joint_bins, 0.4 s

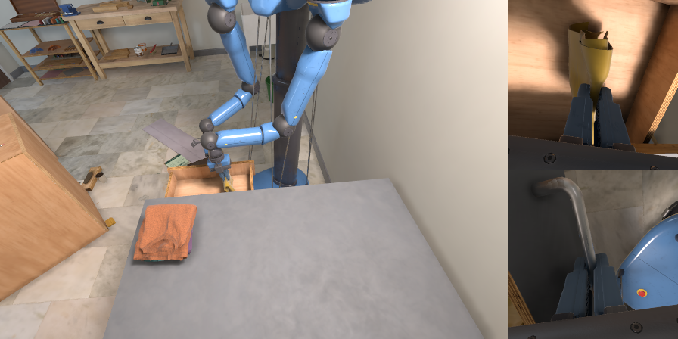R joints 13 -25 105 20 -66 -147, 330 -203 724, 31 25 -92, -72 -57 -40, 10. L joints -41 14 84 -4 -106 78, 401 -40 805, -6 14 -99, -61 78 15, 10. Torso joints 701. Base. Camera 893 529 1643, -53 -42 -73, -57 82 -6

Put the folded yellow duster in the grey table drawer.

128 128 128 128 128 128 0 129 142 98 133 141 129 14 128 128 128 128
